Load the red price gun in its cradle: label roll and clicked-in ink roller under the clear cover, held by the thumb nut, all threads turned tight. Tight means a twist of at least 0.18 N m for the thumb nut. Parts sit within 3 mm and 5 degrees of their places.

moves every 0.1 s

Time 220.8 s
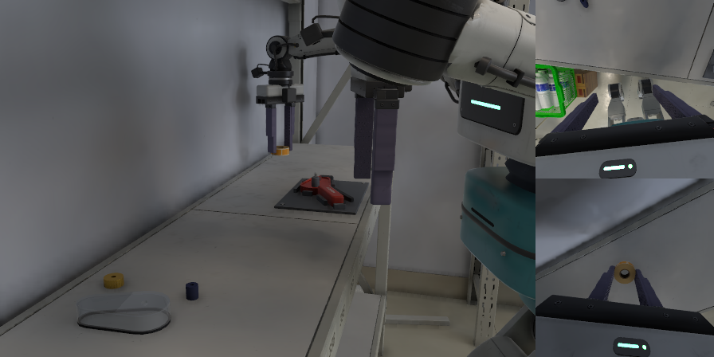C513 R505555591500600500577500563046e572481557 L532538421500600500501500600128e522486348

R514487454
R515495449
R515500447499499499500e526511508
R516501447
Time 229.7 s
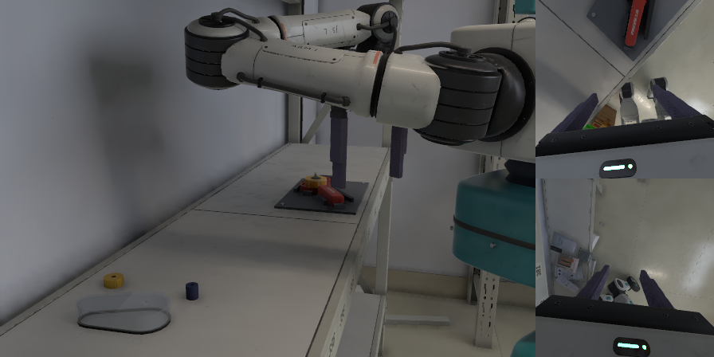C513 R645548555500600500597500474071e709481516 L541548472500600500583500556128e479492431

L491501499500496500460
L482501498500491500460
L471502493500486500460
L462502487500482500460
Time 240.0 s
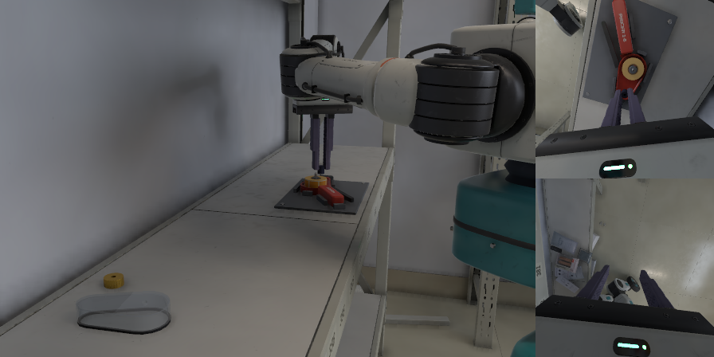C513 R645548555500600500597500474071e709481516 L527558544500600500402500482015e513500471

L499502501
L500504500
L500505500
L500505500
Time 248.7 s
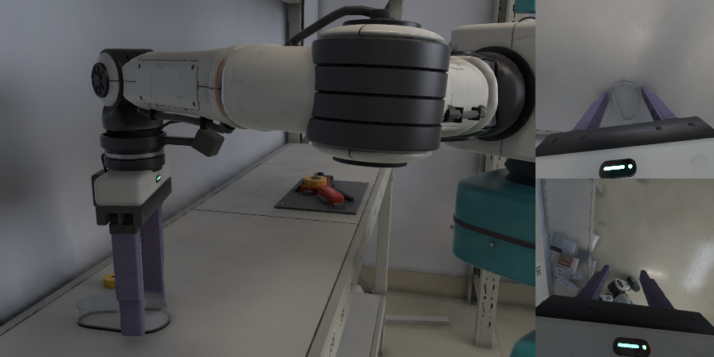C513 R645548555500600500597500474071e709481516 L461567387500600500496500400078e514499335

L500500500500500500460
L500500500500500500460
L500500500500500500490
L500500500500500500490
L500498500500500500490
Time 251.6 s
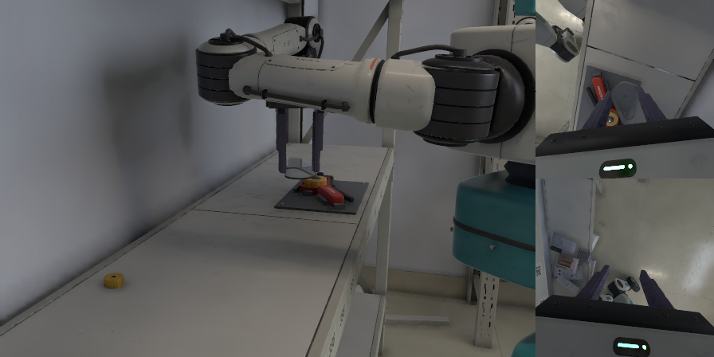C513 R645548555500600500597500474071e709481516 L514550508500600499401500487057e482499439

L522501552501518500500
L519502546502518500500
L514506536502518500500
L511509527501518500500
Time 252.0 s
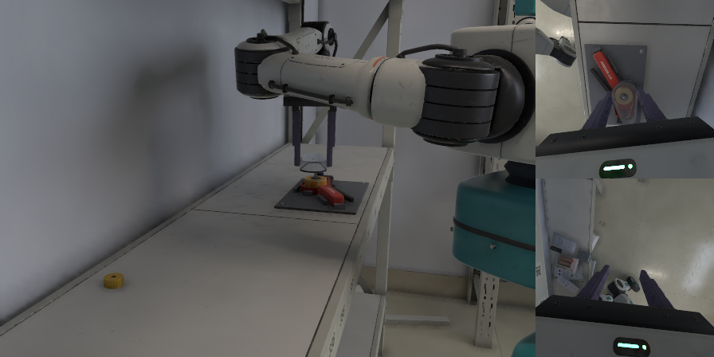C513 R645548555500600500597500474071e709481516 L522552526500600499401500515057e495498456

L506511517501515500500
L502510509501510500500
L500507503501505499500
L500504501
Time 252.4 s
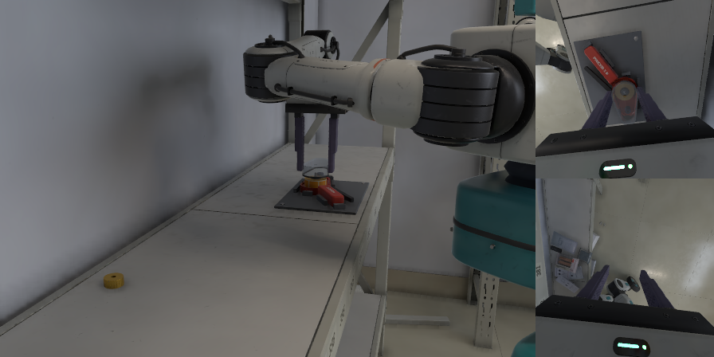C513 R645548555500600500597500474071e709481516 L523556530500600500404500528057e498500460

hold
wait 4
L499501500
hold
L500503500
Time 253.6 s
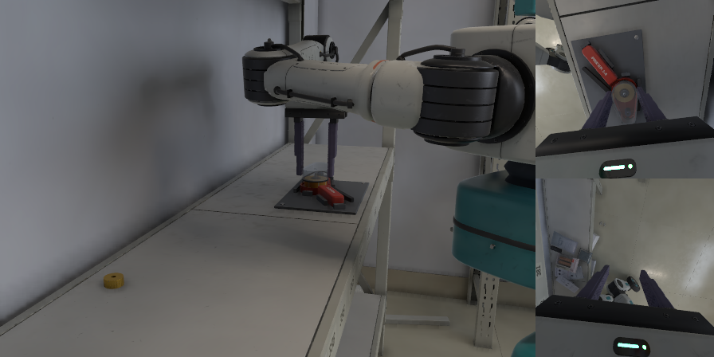C513 R645548555500600500597500474071e709481516 L523558530500600500404500528057e498501460

L500505500
L500505500
L500505499
L500507499
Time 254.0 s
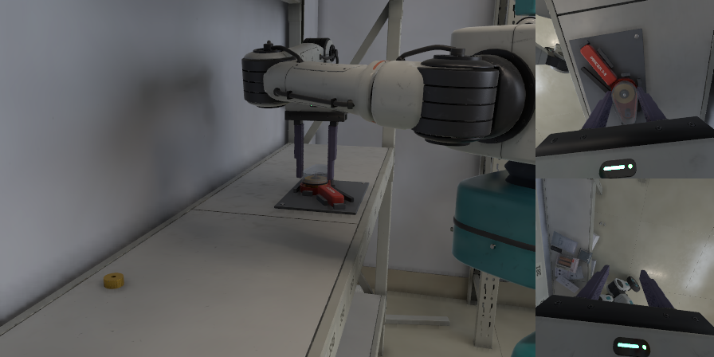C513 R645548555500600500597500474071e709481516 L523560530500600501404500528057e497502459

L500508499
L500504500
L500502500
hold
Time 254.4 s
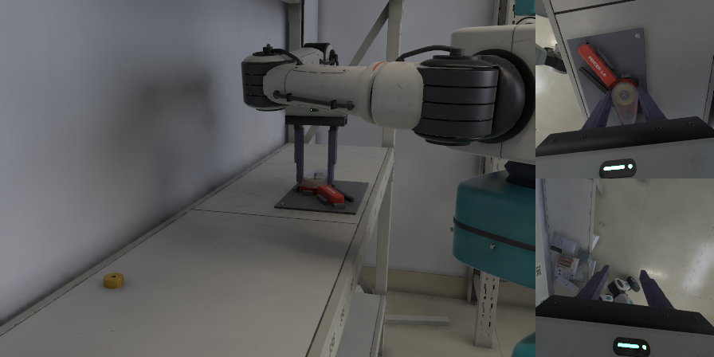C513 R645548555500600500597500474071e709481516 L523562530500600500404500528057e497503459

hold
L500501500500500500512
hold
hold
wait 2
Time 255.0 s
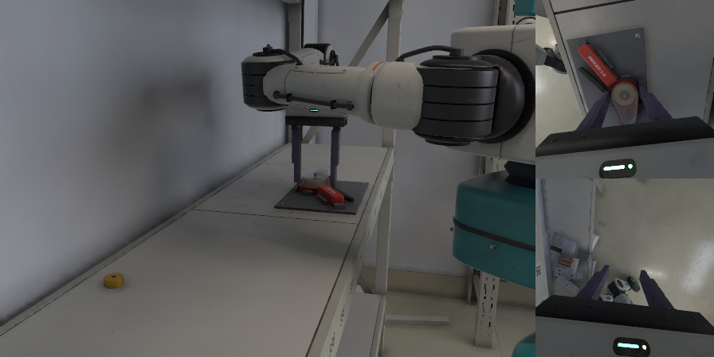C513 R645548555500600500597500474071e709481516 L523562530500600500404500528069e497503459

hold
L499495499
L498487498
L493481490500502500500
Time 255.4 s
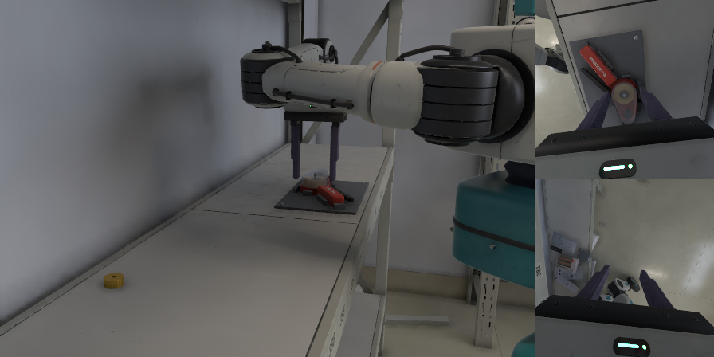C513 R645548555500600500597500474071e709481516 L522559529500600500404500528069e497502459

L486479478500506500500
L477483467500510500500
L471492457499515500500
L468498452499518500500
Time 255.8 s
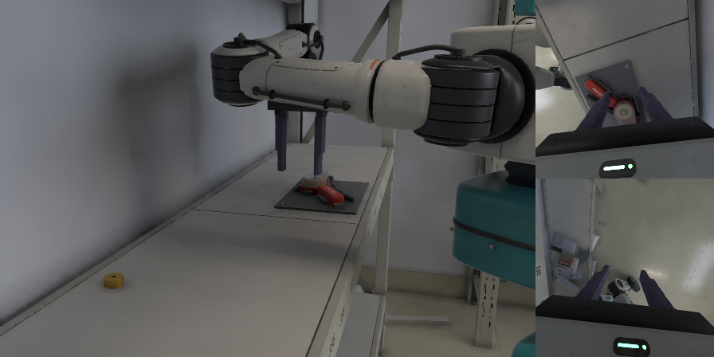C513 R645548555500600500597500474071e709481516 L511553513500600501411500545069e487500446

L467500450499518500500
L467501449499518500500
L467501449499519499500
L466500450499519499500
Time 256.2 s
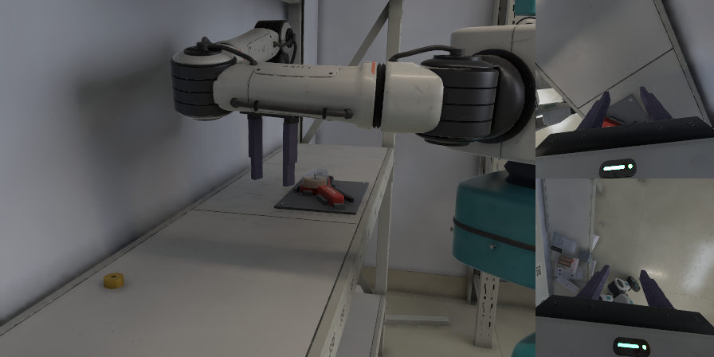C513 R645548555500600500597500474071e709481516 L497553491500600501427499568069e476502423

L466500450499518500500
L467500450499518500500
L467501450499518500500
L466501450499518500500e503500448
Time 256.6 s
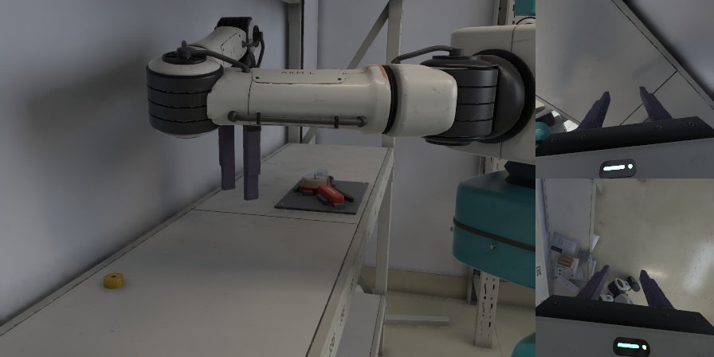C513 R645548555500600500597500474071e709481516 L482553469500600501448499586069e473504399

L466500450499519500500
L467500450499519500500
L467500450499518500500
L467499451499518501500
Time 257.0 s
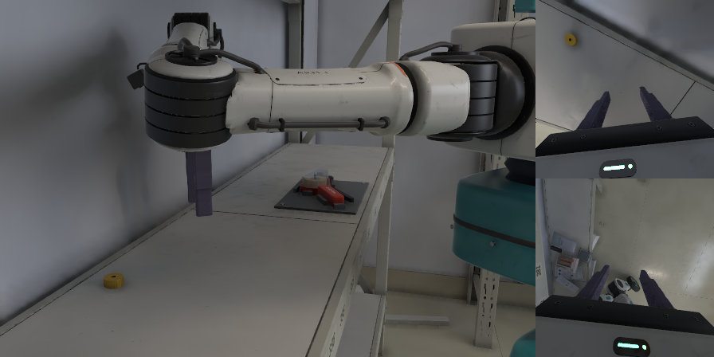C513 R645548555500600500597500474071e709481516 L467553447501600501474499597069e478504377

L467500451499518501500
L466501451499519500500
L466500450499519500500e516502471
L469501453500518501500e515502475
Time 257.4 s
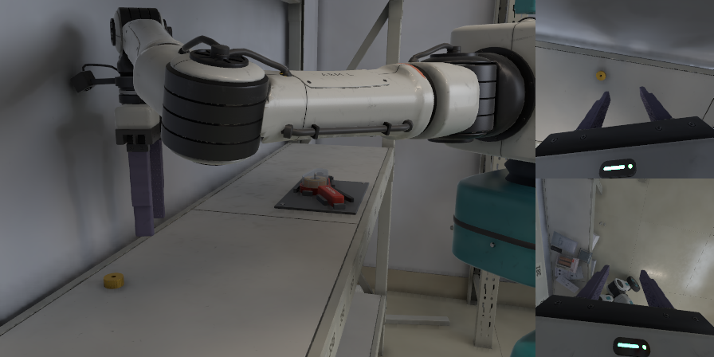C513 R645548555500600500597500474071e709481516 L453553425501600500502500600069e485504362

L473504459500518501500e513502480
L478508468499517501500e509500487
L485515478499513501500e506500491
L491516487499508500500e504501494
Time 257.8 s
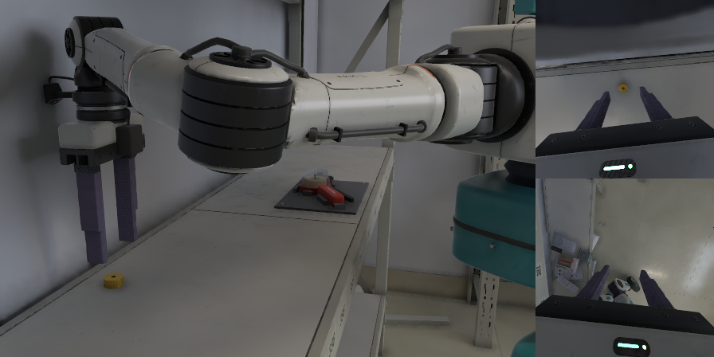C513 R645548555500600500597500474071e709481516 L444558412500600500524500597069e490504355

L496512495
L499507499
hold
hold
L500500500
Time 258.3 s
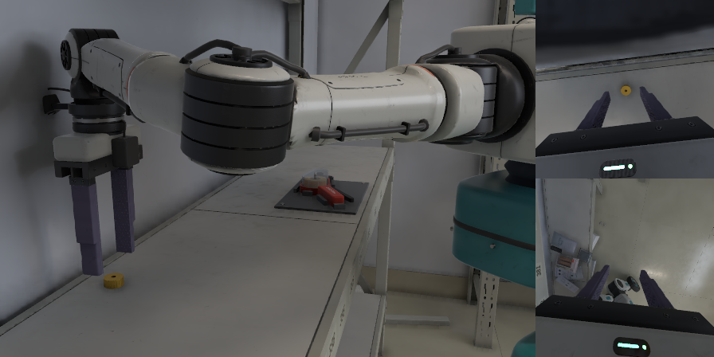C513 R645548555500600500597500474071e709481516 L444560412500600500525500597069e490505354

hold
hold
L501505501500500500477
L501510502
L501514502
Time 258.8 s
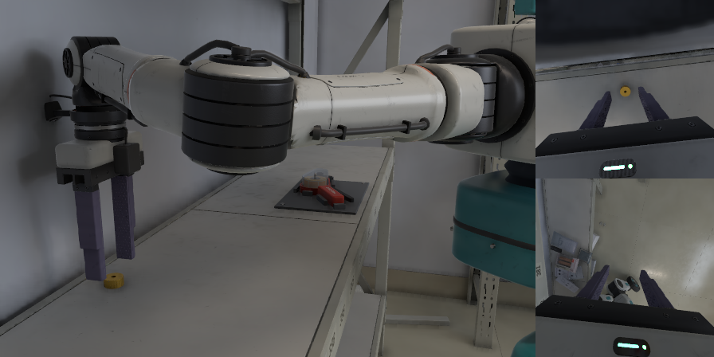C513 R645548555500600500597500474071e709481516 L444563412500600500525500597053e491505354

L501515501
L500512500
L500508500
hold
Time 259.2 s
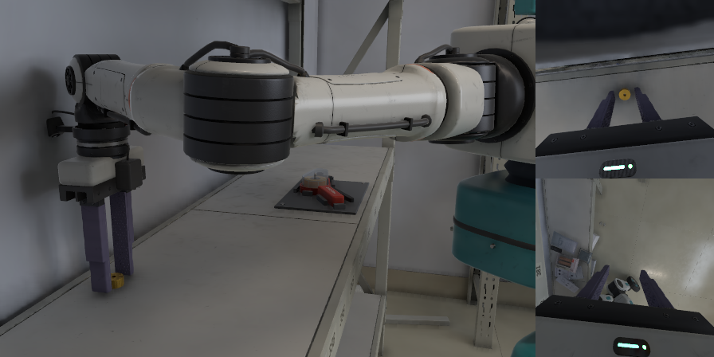C513 R645548555500600500597500474071e709481516 L444568412500600500525500597046e491505354

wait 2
L500500500500500500460
L500500500500500500460
L500500500500500500460
L500500500500500500460
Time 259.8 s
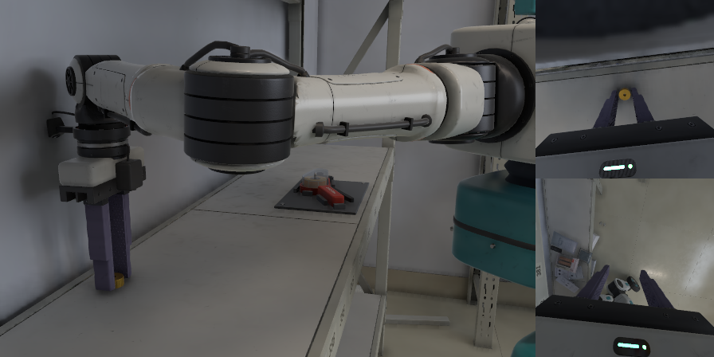C513 R645548555500600500597500474071e709481516 L444568412500600500525500597024e491505354

L500500500500500500476
hold
L500495500
L500486500
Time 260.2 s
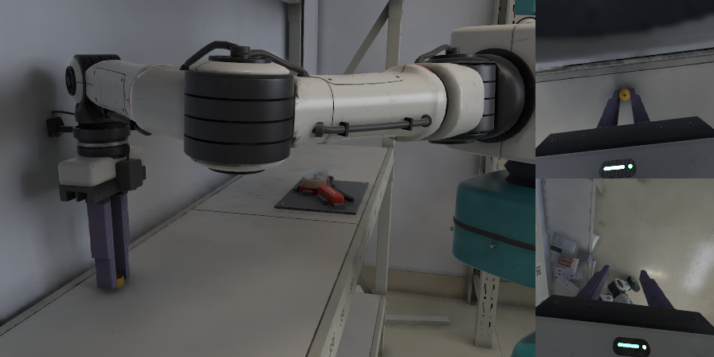C513 R645548555500600500597500474071e709481516 L444567412500600500525500597023e491505354

L502475503500495500500
L505466508500486500500
L513467520500475500500
L524478535500465500500
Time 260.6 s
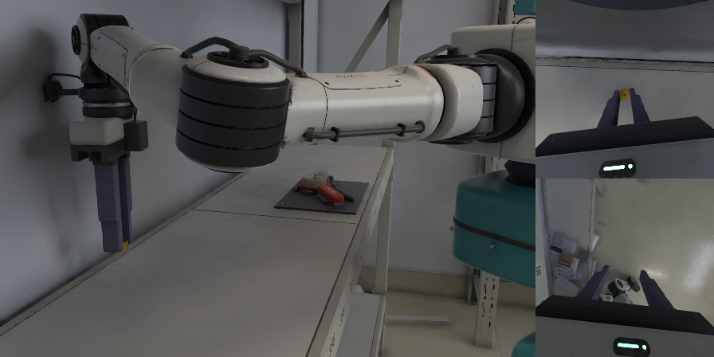C513 R645548555500600500597500474071e709481516 L447555417500600500504500600023e489504356

L531489546500459500500
L533496549500456499500
L533499550501455499500
L534501551501455500500
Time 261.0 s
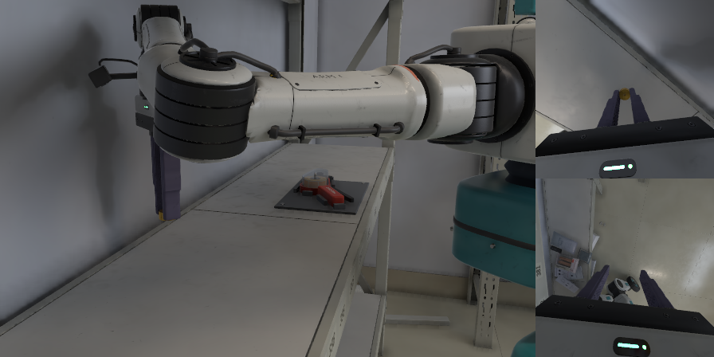C513 R645548555500600500597500474071e709481516 L461552438500600499443500582023e481505368

Re500500500 L534500551501455500500e484497538
L534500550501456500500e486495541
L533500550501456500500e488495546
L534501550501455499500
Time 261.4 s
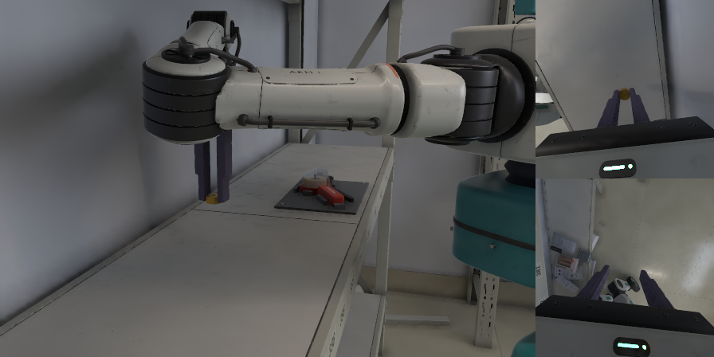C513 R645548555500600500597500474071e709481516 L476552460499600499404499529023e475503388

L534500550501455499500
L534500550501455500500
L533500550501455501500
L533499550501456500500
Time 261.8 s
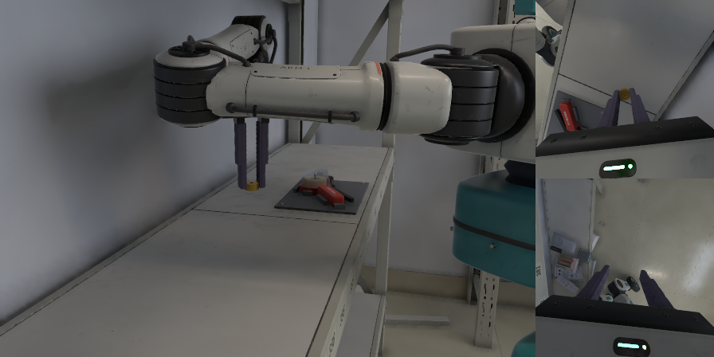C513 R645548555500600500597500474071e709481516 L491552482499600499407499463023e474502411

L534499550501456500500
L534500550501456500500
L533500550501456500500e520491552
L533500550501455500500
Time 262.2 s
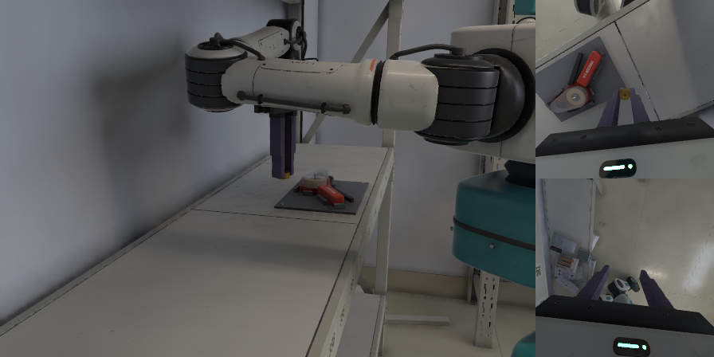C513 R645548555500600500597500474071e709481516 L506552504500600499450499413023e480499435

L532500548501455501500
L529500544501456501500
L524501537501456500500
L519503530501456500500
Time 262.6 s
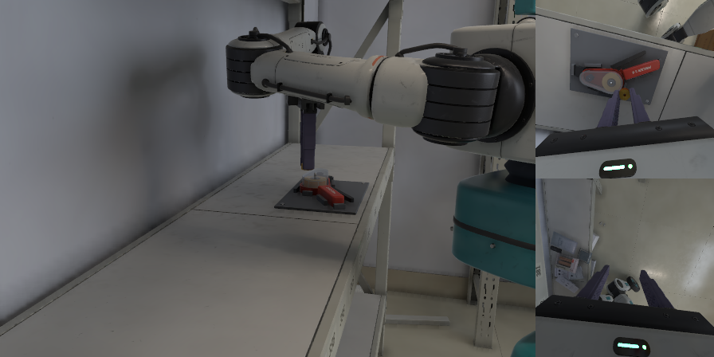C513 R645548555500600500597500474071e709481516 L519552523500600499515499401023e493497454

L514505522501461500500
L509505513501469500500
L504505506501481500500
L501504503501492500500
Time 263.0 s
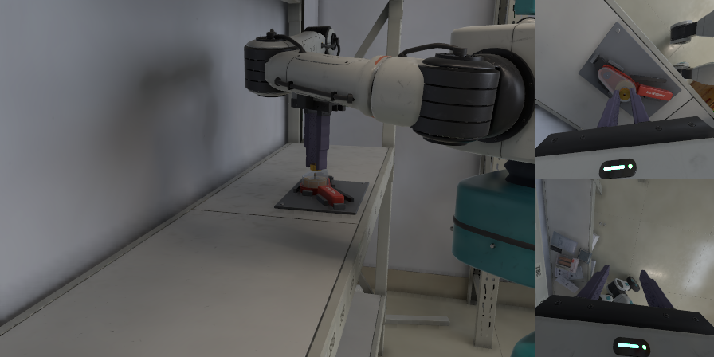C513 R645548555500600500597500474071e709481516 L523554530500600500558500419023e498498460

L500503501500498500500
hold
hold
hold
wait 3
